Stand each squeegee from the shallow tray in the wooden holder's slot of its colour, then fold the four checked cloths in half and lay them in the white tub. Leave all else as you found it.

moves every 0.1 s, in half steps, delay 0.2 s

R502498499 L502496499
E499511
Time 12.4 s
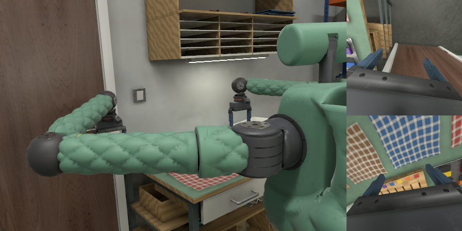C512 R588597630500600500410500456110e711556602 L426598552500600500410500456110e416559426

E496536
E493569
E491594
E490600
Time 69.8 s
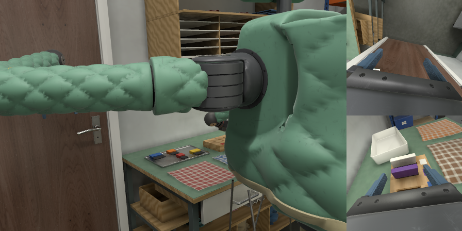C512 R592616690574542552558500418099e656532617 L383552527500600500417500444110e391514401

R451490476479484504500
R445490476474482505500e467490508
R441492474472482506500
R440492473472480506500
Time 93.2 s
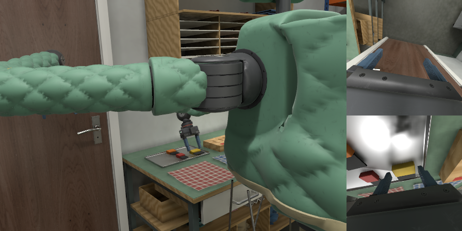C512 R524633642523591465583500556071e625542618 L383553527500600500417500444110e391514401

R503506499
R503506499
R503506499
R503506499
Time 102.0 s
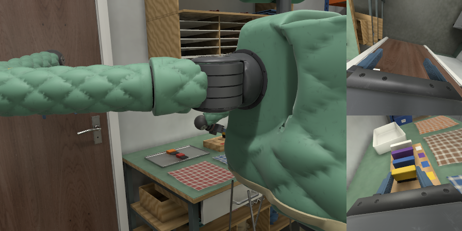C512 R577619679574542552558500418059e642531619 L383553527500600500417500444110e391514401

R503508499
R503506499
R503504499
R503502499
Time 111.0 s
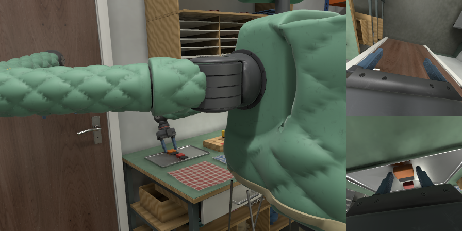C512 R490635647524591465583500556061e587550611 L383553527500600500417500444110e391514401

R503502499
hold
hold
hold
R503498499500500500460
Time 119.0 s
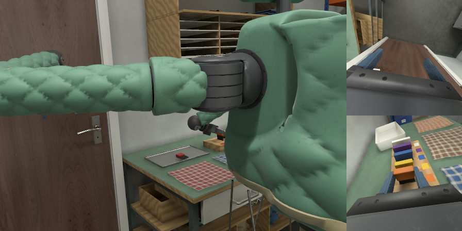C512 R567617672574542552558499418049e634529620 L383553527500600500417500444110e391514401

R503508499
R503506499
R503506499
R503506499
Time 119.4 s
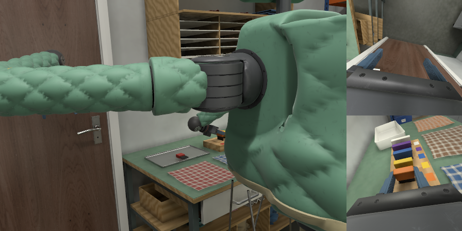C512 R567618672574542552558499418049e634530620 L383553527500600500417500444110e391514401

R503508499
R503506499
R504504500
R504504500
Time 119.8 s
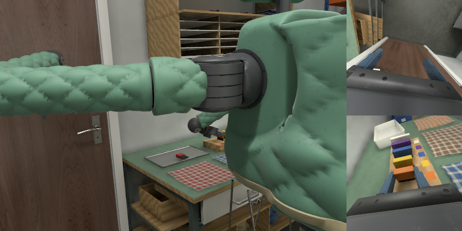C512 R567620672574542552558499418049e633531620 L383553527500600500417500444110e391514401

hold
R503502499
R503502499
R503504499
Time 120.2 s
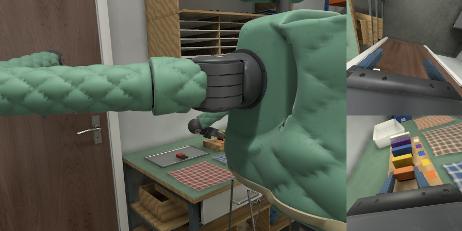C512 R567622672574542552558499418049e633532620 L383553527500600500417500444110e391514401

R502502501
R502504501
R503498499
hold
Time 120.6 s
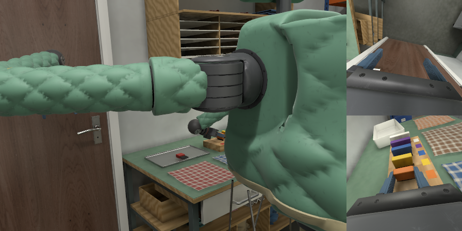C512 R567622672574542552558499418049e633532620 L383552527500600500417500444110e391514401

hold
hold
hold
hold
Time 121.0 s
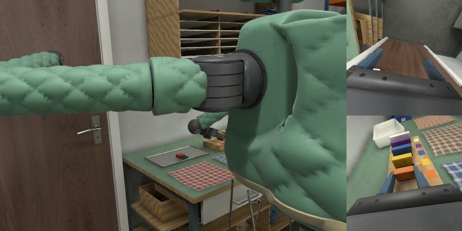C512 R567622672574542552558499418049e633532620 L383553527500600500417500444110e391514401

R503498499502500501520
hold
hold
hold
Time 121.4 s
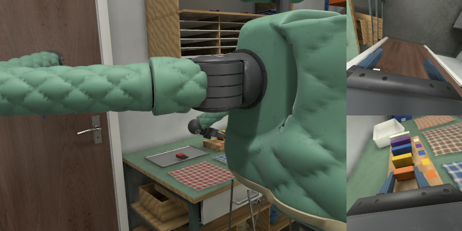C512 R567622672574542552558500418049e633532620 L383553527500600500417500444110e391514401

hold
hold
hold
hold
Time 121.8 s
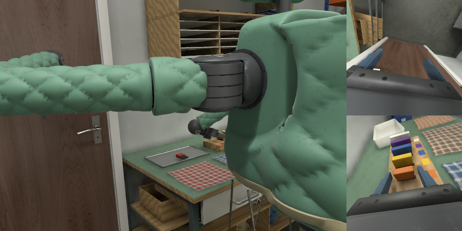C512 R567622672574542553558500418069e633532620 L383553527500600500417500444110e391514401

hold
hold
hold
hold
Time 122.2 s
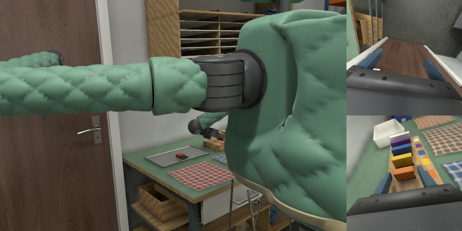C512 R567622672574542553558500418069e633532620 L383553527500600500417500444110e391514401

hold
R501496498
R499492497
R494486493
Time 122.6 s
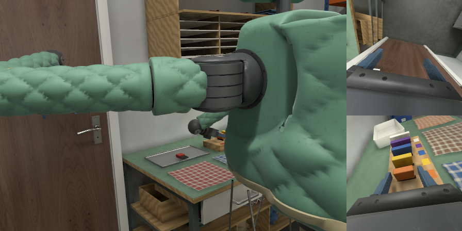C512 R567622672574542553558500418069e633532620 L383553527500600500417500444110e391514401

R489482489
R484476487
R481472484
R477472482
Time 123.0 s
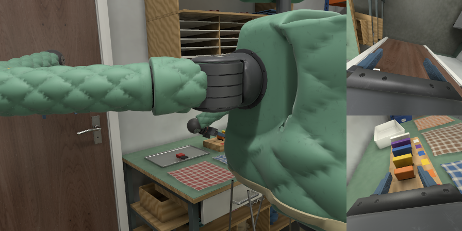C512 R566620671574542553558500418069e632531620 L383553527500600500417500444110e391514401

R474474479497500501500e462482502
R472480480490494503500e460466503
R471486482481488503500e469470502
R472492480476484505500
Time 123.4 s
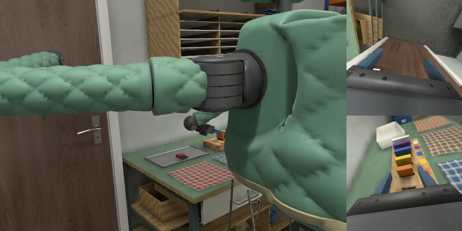C512 R561615667574542552558500419069e630528620 L383553527500600500417500444110e391513401

R468492478474482507500
R469492481472480506500
R469492481472480506500
R472494480472480506500
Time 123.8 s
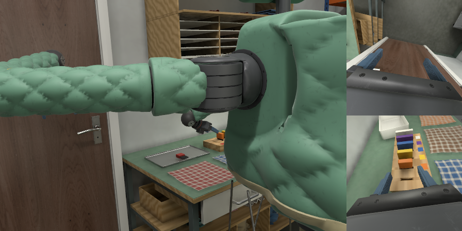C512 R554613663567553553567490426069e628523621 L383553527500600500417500444110e391514401

R472494480470478505482
R472494480469480507500
R473496482471480508500
R474496483472480506500
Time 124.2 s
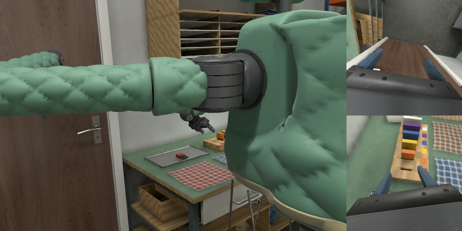C512 R547612659557566550578478441069e630520621 L383553527500600500417500444110e391514401

R473496481472480506500e489500500
R473498481472480506500e488500502
R473498481471480508500e489502500
R474500479470478505500
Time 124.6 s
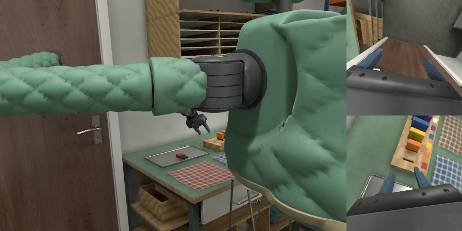C512 R540612656547578542586471458051e632519621 L383553527500600500417500444110e391513401

R472494480472480506500
R473504476472480506500
R470500477472480506500
R469500475471480508500
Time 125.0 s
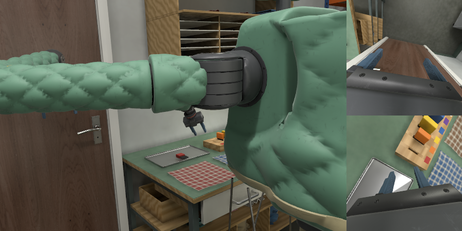C512 R535611652539586532591467476051e632519621 L383552527500600500417500444110e391513401

R469504475471480508500
R467506474472480506500
R467510474472480506500
R466514471470480505500
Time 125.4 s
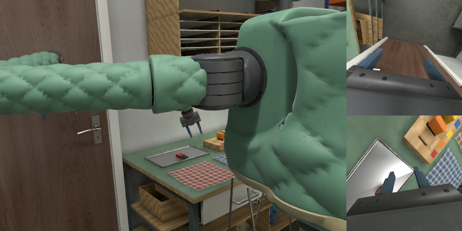C512 R527613646531594517595469499051e631521621 L383553527500600500417500444110e391513401

R468516472472480506500e457526500
R466518471472480506500
R466520471471480508500
R465520470471480508500
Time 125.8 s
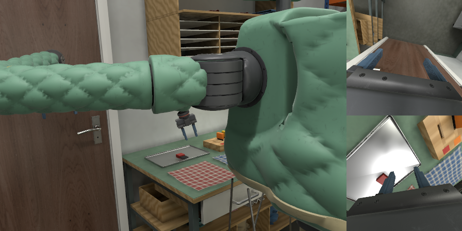C512 R520616641526597501595474519051e626525621 L383553527500600500417500444110e391513401

R470524473472480506500
R470524473474482505500
R473522476476484505500
R474520479479484504500e450530490
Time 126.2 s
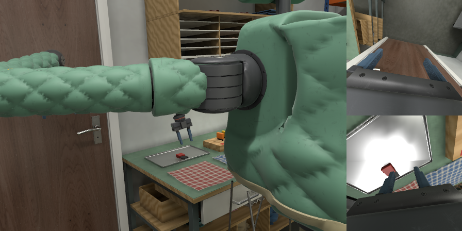C512 R513620636523596486592483535051e620532620 L383553527500600500417500444110e391514401

R480516481483486504500
R483512484486490503500
R487514484486492503500
R489510489490492503500
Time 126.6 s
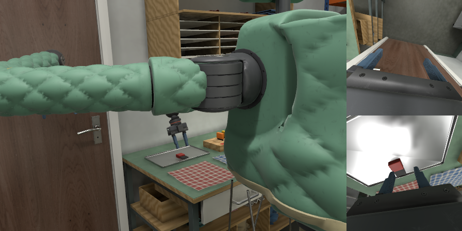C512 R506625631523593472587494549051e613537619 L383552527500600500417500444110e391513401

R490506492492494503500
R494502493495496502500
R500502496
hold
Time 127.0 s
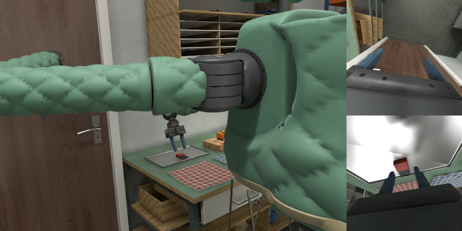C512 R503628628523591466584499554051e610541618 L383553527500600500417500444110e391513401

hold
hold
R501500498
R501504498498500499500
R502506496
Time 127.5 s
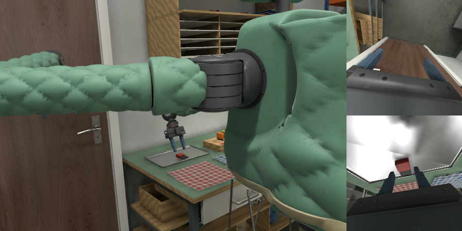C512 R503629628523591465584500555051e609541618 L383553527500600500417500444110e391513401

R503508499
R504508500
R504510500
R502508501
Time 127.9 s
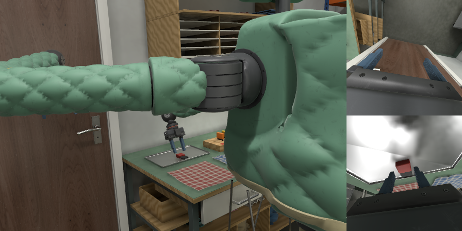C512 R502631627523590464584500555051e608543617 L383553527500600500417500444110e391513401

R502506501
R503504499
R503506499
R503506499
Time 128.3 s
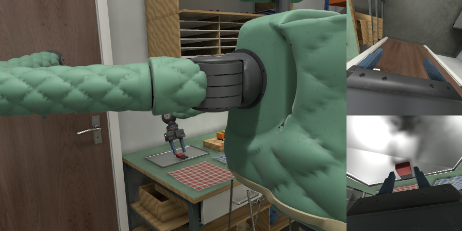C512 R503633627523590464584500555051e608544617 L383553527500600500417500444110e391513401

R503506499
R503506499
R503506499
R503504499e478506495
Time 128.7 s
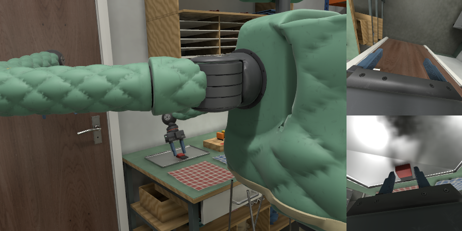C512 R503634627523590464584500555051e608545617 L383553527500600500417500444110e391513401

R503504499
R503502499
hold
hold
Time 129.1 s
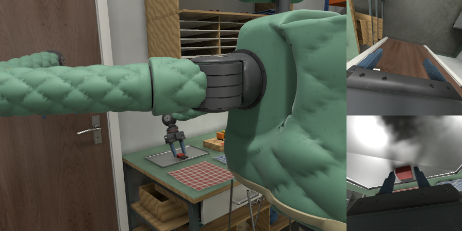C512 R502636627523590464584500555051e607545617 L383553527500600500417500444110e391514401

hold
R503498499500500500460
R503498499500500500460
R503498499500500500460
R503498499502500501460
hold
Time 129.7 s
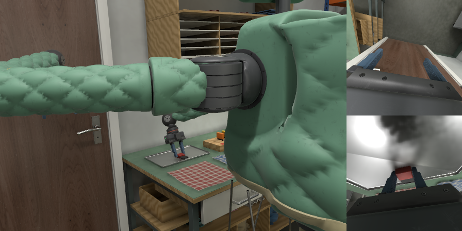C512 R502637627523590464584500555039e607545617 L383553527500600500417500444110e391514401

hold
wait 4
R503494499
R505490498
R505482498
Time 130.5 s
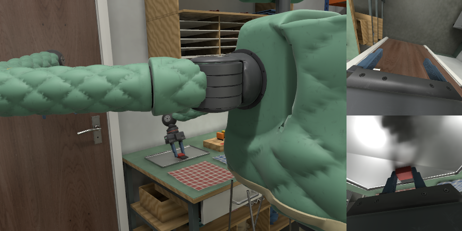C512 R502637627523591465584500555039e607545617 L383553527500600500417500444110e391514401

R506474496
R505464493
R507458494
R507458494e493484501
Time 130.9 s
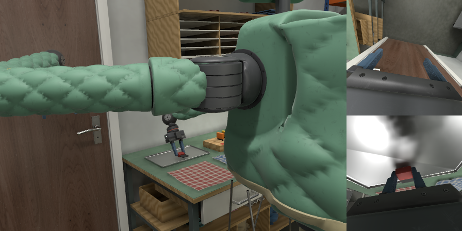C512 R503635627523591465584500555039e608544617 L383553527500600500417500444110e391514401

R506460496502502501500
R506468500510508497500
R509474506517512496500
R511474511524516495500
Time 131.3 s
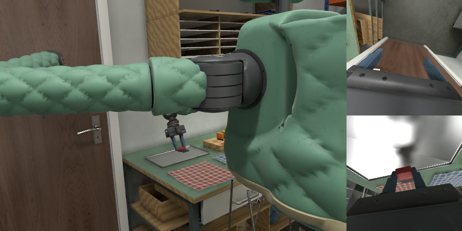C512 R504627626523591465584500555039e611539618 L383552527500600500417500444110e391513401

R514476512526518495500
R518474514528520496500
R522476515528520494500
R527478518528520494500e501474503
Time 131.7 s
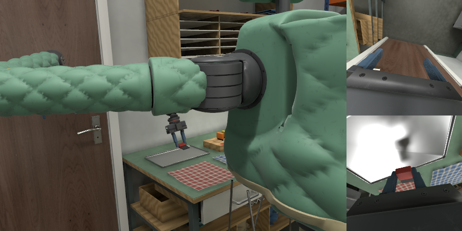C512 R505621628523595477589489544039e614534619 L383553527500600500417500444110e391513401

R528478520530520495500e501474503
R530478521530520495500e504478502
R532482522528520494500e502484501
R536482523528520494500e502482501
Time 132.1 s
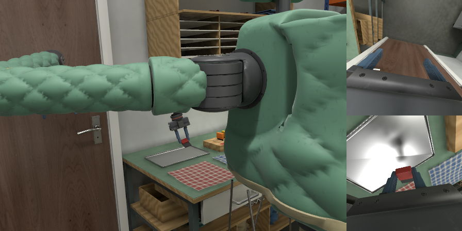C512 R510617631524597492593479529039e619527620 L383552527500600500417500444110e391513401

R538484524528520494500e502486501
R537484526528520494500e502486501
R540486525528520494500e496488500
R540486525528520494500
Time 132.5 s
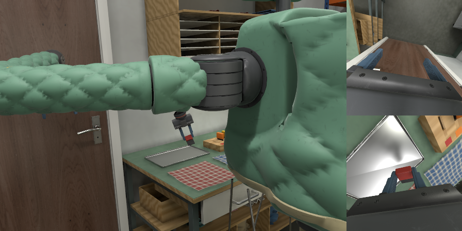C512 R517613637528595511595471508039e623522621 L383553527500600500417500444110e391513401

R538488524528520494500
R540496523530522495500
R537490526530520495500
R536492523528520494500
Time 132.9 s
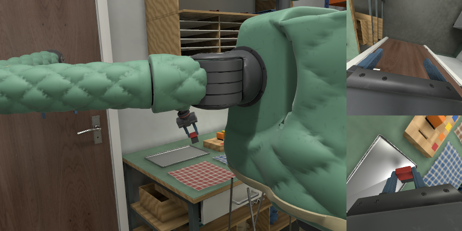C512 R524611641534591523594468490039e625518621 L383552527500600500417500444110e391512401

R536494523528520494500
R536494523528520494500e482500501
R538496524530520495500e480502501
R536496523528520494500e480506501
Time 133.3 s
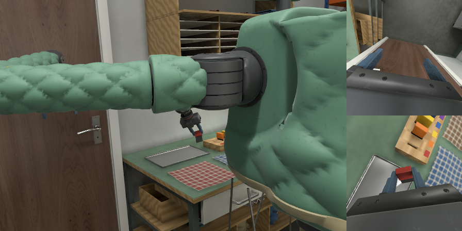C512 R531610646542583536590469469039e627517621 L383553527500600500417500444110e391513401

R540498525528520494500e480508501
R539500527528520494500
R541502527530520495500
R540502525530520495500
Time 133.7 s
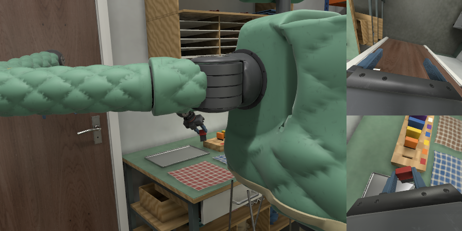C512 R539610652552572546581474448039e626517621 L383552527500600500417500444110e391514401

R540504525528520494500
R538504524526520495500
R534506522523516496500
R531504519521514496500
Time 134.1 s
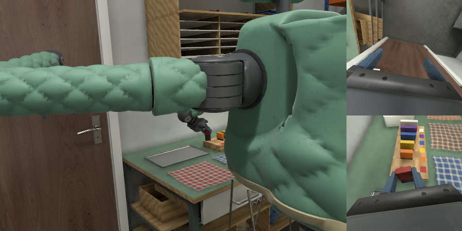C512 R547611658562559552572484432039e625519621 L383553527500600500417500444110e391514401

R527504518519514497500
R524502514517512496500
R521504511512508496500e477512499
R518502509510506497500
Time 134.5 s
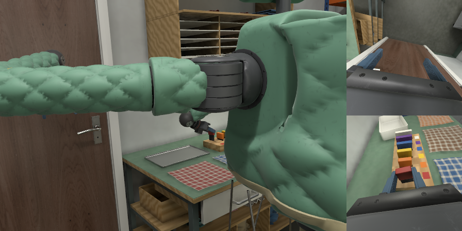C512 R553613663570549553563494423039e625521621 L383553527500600500417500444110e391514401

R514502508509506499500
R509502504
R507500503503502499500
R504498500502502501500
